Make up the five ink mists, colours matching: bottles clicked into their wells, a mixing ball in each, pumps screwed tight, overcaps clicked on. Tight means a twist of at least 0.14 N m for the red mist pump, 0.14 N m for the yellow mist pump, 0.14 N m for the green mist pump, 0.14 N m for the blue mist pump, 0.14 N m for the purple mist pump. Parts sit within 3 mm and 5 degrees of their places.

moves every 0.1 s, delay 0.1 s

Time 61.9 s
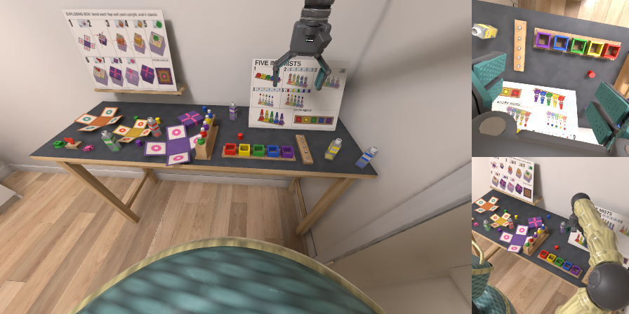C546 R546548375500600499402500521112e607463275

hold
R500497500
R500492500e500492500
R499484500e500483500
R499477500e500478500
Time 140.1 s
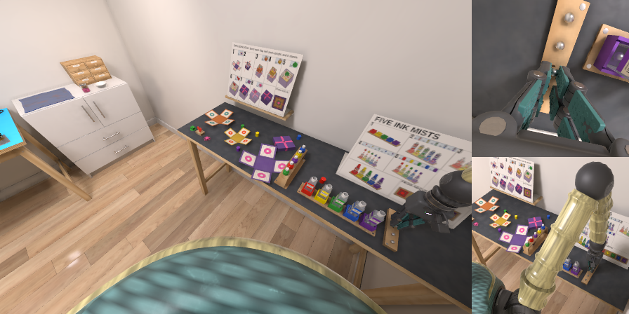C546 R649641308500600500422500563010e621472276

R478457510
R468460516
R461467520
R457475523e463484497
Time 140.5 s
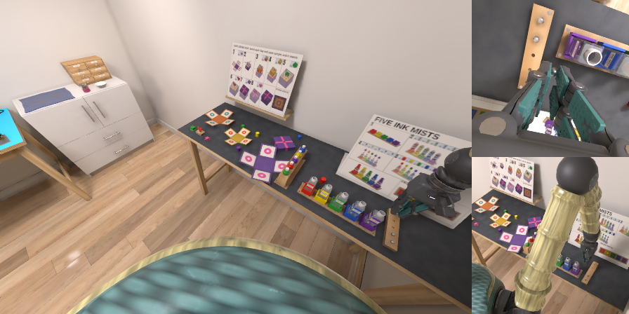C546 R638624314500600500422500563010e606461270

R453482524e466489502
R451488525e468492507
R452495525e472496513
R455502523
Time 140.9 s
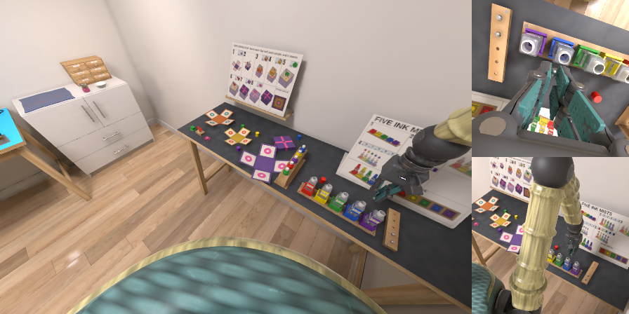C546 R619617324501600499422501563010e589455271

R465510518
R476515513
R488515507
R496511502
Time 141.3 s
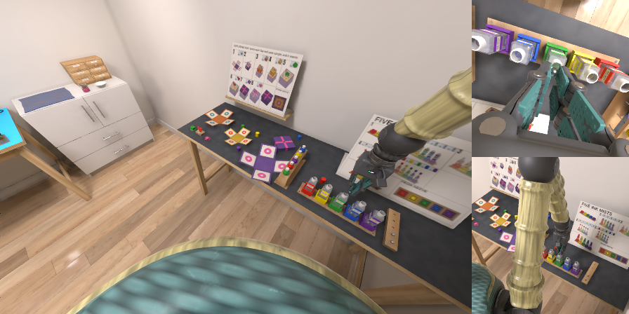C546 R605621331500600499422501563010e581456279

R499506500
hold
R500500500
hold
hold
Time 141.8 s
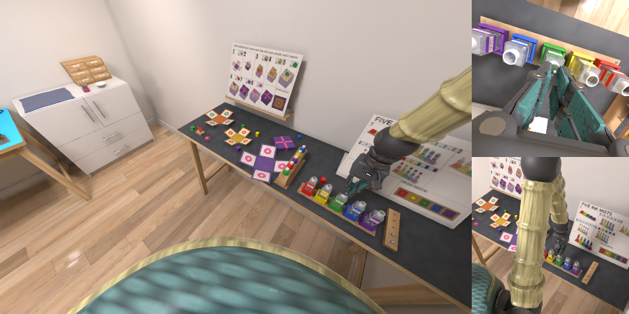C546 R605623331500600500422500563010e582458282

hold
R500500500500500500513
hold
hold
hold
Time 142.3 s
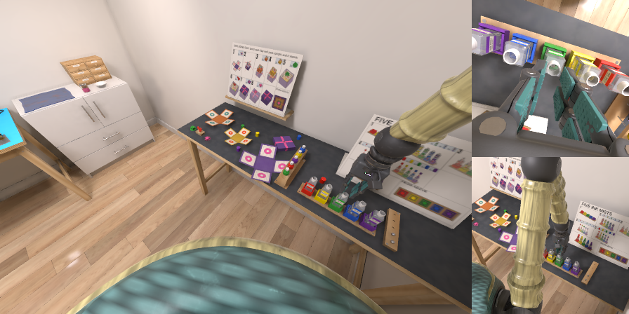C546 R605623331500600500422500563023e582458282

hold
hold
R502495498
R507489494
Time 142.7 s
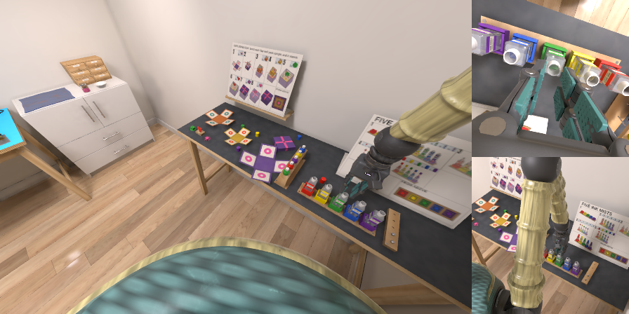C546 R605623331500600500422500563023e582458282

R519486485
R531486476
R539491471
R543496468
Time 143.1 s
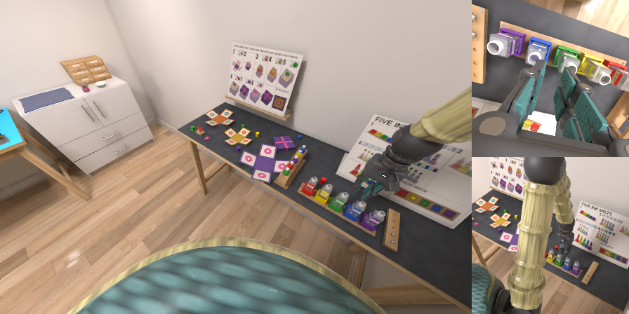C546 R613618325500600500422500563023e586455274

R544503467
R544509467
R542519469
R537528473
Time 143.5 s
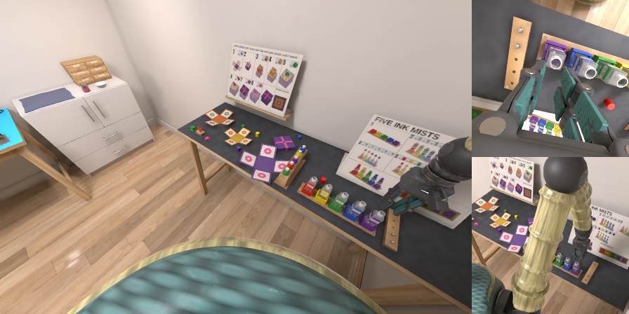C546 R631619311499600500422499563023e599455263

R527534481
R517535488
R507528494
R502517498
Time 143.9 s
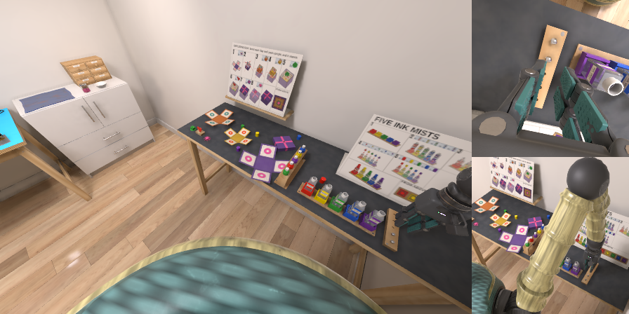C546 R643632303499600500422499563023e614463266

R500507499
hold
hold
hold
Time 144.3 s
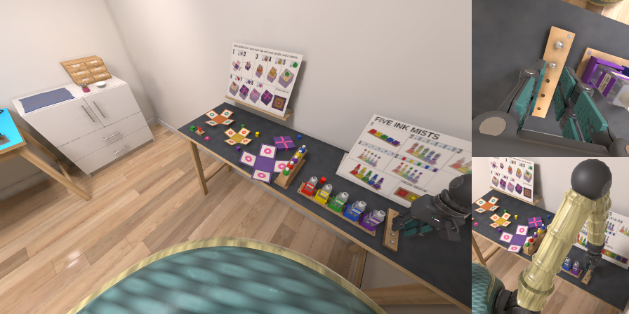C546 R644637302499600500422500563023e617466270

R500505501
R499510501
R499516501
R500518500
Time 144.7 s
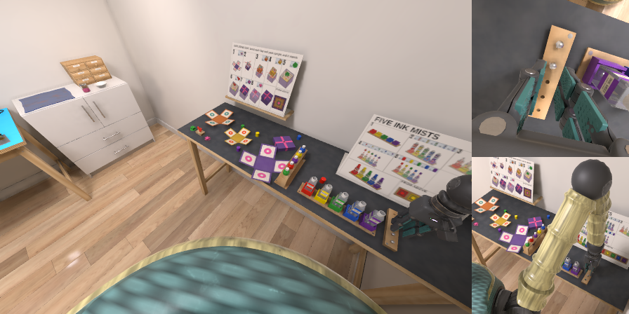C546 R644639302500600500422500563023e618468272

R500514500
R499509500
R499504500
hold
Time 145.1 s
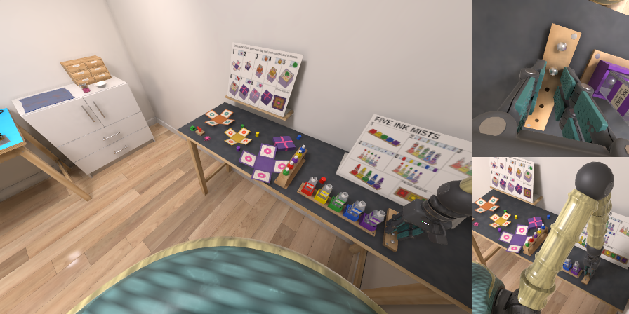C546 R644645302500600500422500563023e621472276

hold
R500500500500500500476
hold
hold
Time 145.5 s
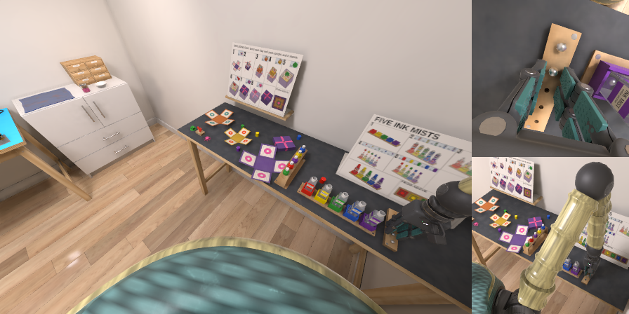C546 R644645302500600500422500563017e622472277

hold
hold
hold
R499494500
R498486500
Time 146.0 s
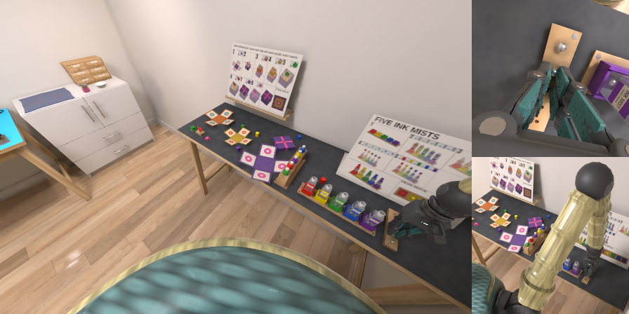C546 R644645302500600500422500563010e622472277

R496474502
R493464505
R486458510
R479458515
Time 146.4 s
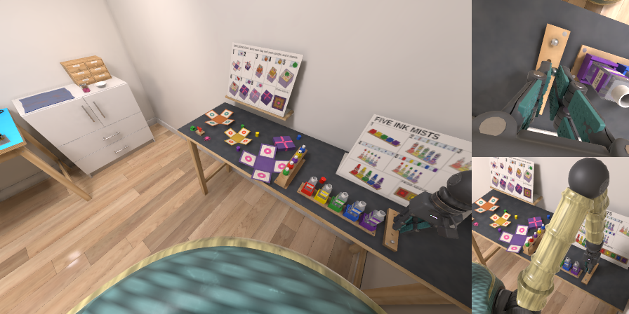C546 R642633304500600500422500563010e615465270

R472463521
R467469525
R463477528
R461482530
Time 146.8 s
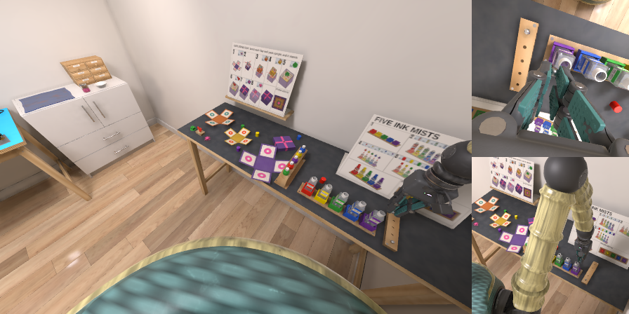C546 R630618313500600500422501563010e597456266

R459489531e474495508
R458494532
R458499531
R458503531
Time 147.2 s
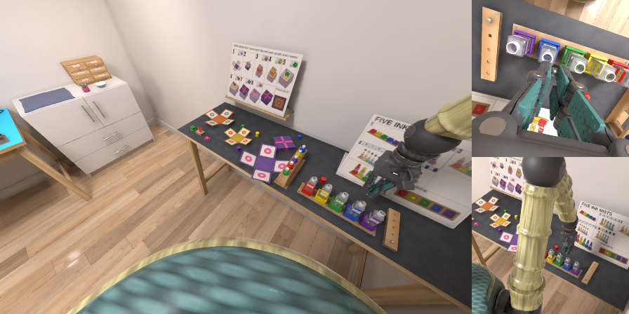C546 R612614326501600499422501563010e584453270

R461508530
R466512527
R475516520
R483518513
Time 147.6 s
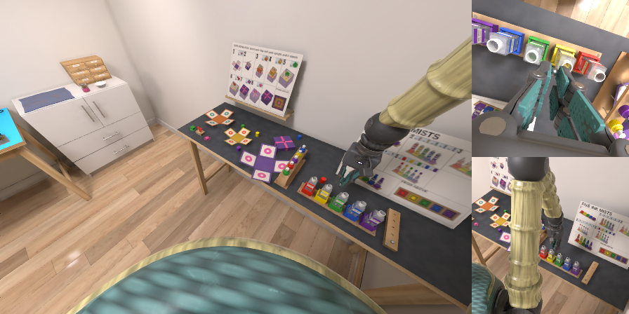C546 R597617338500600499422501563010e574455280

R491515506
R497510502
R499505500
R500502500
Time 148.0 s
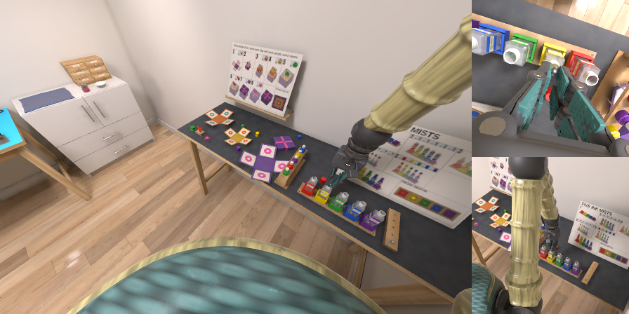C546 R594623340500600499422500563010e573459287

hold
hold
R500500500500500500514
hold
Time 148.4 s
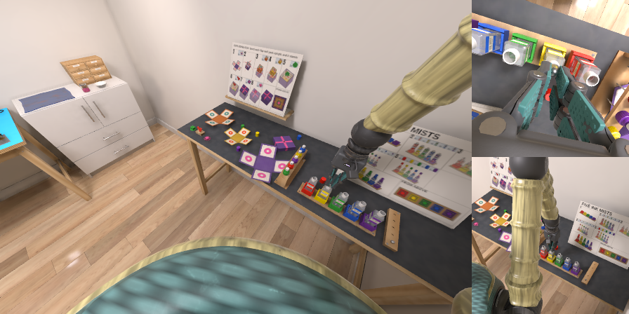C546 R594623340500600500422500563010e574459288

hold
hold
hold
hold
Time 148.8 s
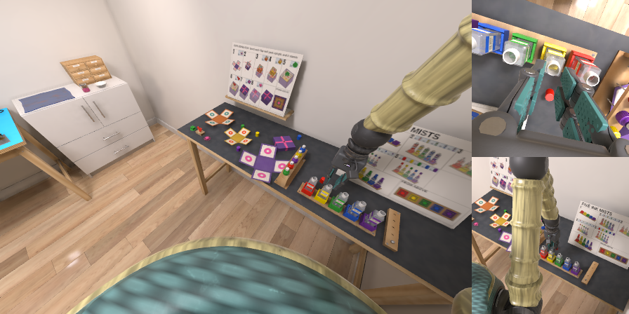C546 R594623340500600500422500563024e574459288

R500498499
R503494497
R508490492
R518488481
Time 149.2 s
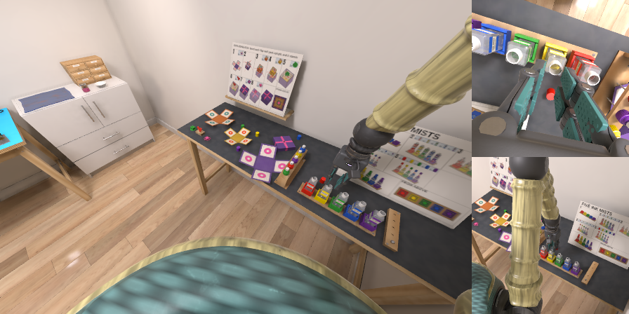C546 R595622339500600500422500563024e574458286

R529488471
R536491464
R540493461
R541497459
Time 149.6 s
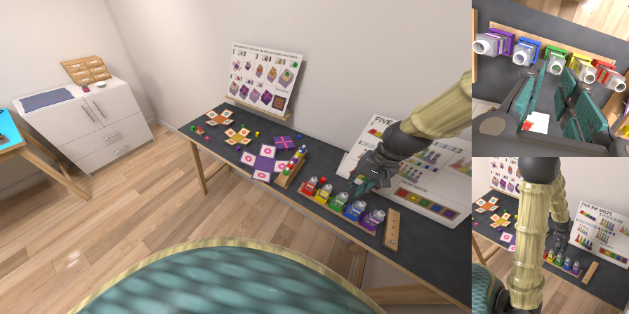C546 R608617327499600500422499563024e581455276

R541501459
R541506459
R541510460
R539517462
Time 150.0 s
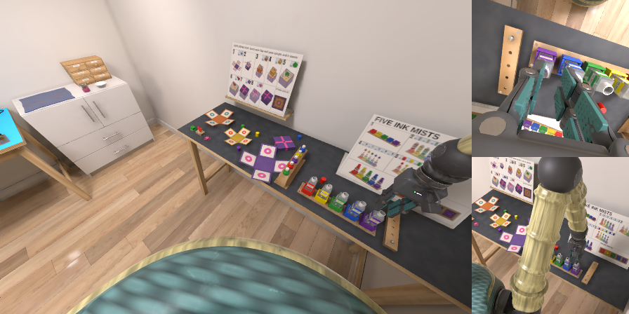C546 R625618309499600500422499563024e593454264

R535525465
R526533475
R515535486
R506529494
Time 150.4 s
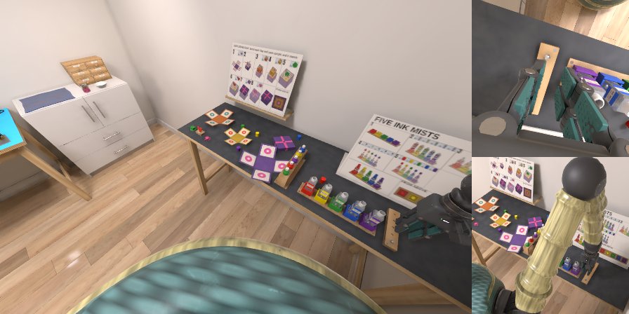C546 R638630297499600500422499563024e609459261

R501518498
R499508499
hold
hold
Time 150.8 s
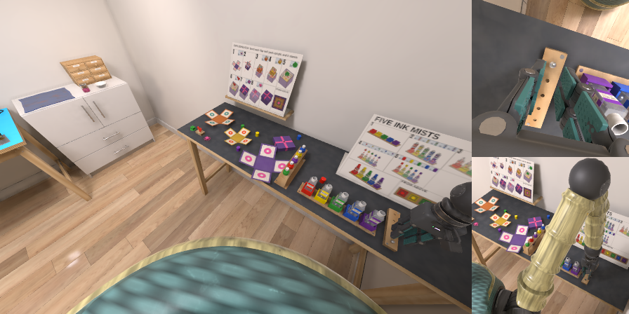C546 R639637296499600500422500563024e615464268

hold
R500504500
R500510500
R500516501
R500518501
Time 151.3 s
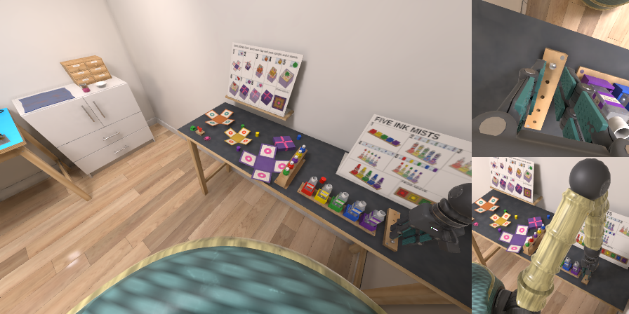C546 R639639296500600500422500563024e616466270

R500514500
R500509500
hold
hold
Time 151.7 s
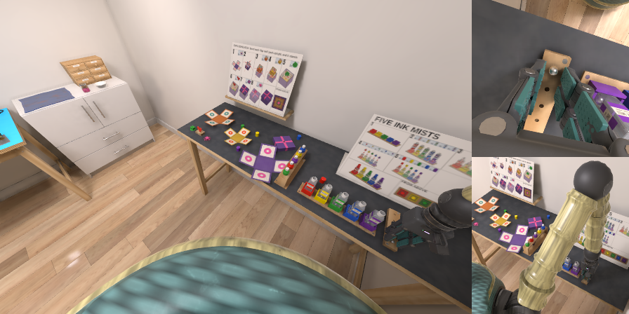C546 R639645296499600500422500563024e620470275

R500500500500500500476
hold
hold
R499500500
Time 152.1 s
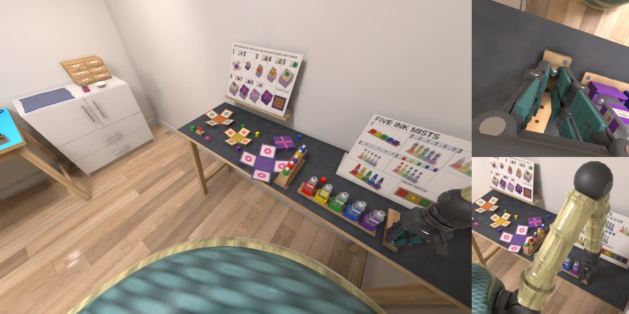C546 R639645296499600500422500563011e620470275

hold
hold
R499494500
R499486501
R496473503
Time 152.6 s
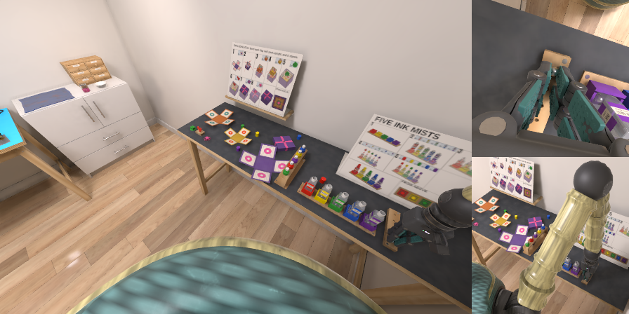C546 R639644296499600500422500563010e619470274

R492462506
R485457512
R479457519500500500500
R473463525
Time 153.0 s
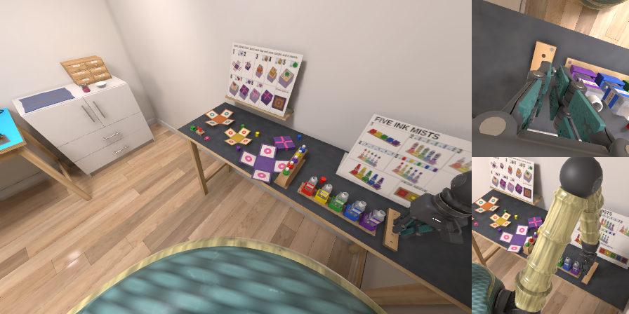C546 R635628300500600500422500563010e608460266

R468469530e464484493
R465476533e468489500
R463481535e470492505
R461486536e473496510
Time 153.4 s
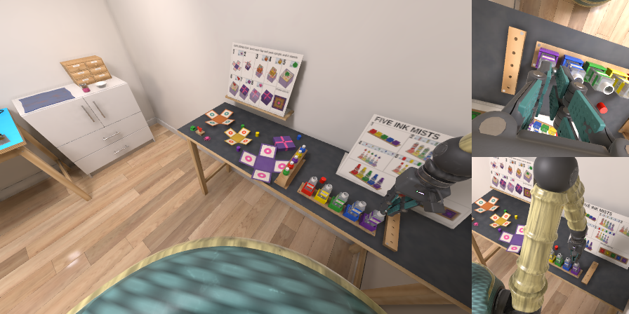C546 R621615313501600500422501563010e591453264

R460490538
R460495538
R460499538
R460503538
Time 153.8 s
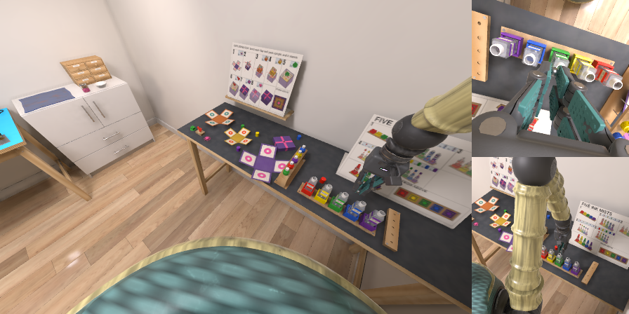C546 R605612328501600499422501563010e578452270

R460507537
R463511535
R467515531
R475519524
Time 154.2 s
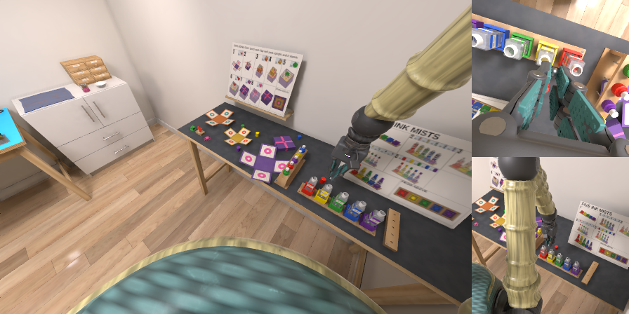C546 R589615343501600499422501563010e567455281

R482520516
R490517508
R497511503
R499505500
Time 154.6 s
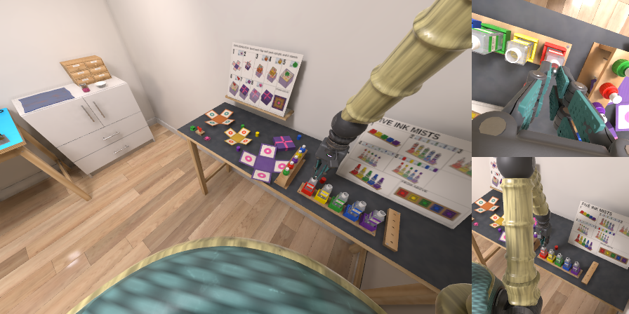C546 R583622349500600499422500563010e564460291

R500502500
hold
hold
R499500499
R499500498500500500513
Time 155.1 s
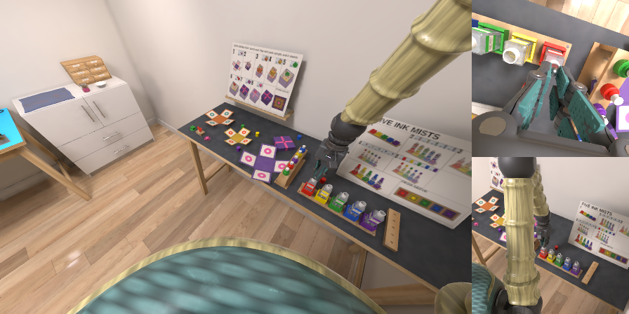C546 R583623349500600500422500563010e565461293

hold
hold
hold
hold
